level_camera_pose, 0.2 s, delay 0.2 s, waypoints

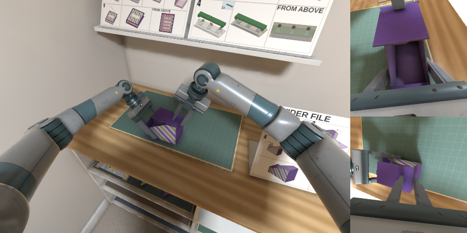R 16 511 516, -34 93 15, 85 37 -38, 31. L -81 621 561, 61 74 -27, -41 0 -91, 96. Base. Head 10 43. Camera 648, 0 69 73, 100 0 0
R504628379466593515585537462031 L480655390561574473459500409096 B500500500 E500500

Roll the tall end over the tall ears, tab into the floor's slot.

R504627379460590518582544464028 B500500499
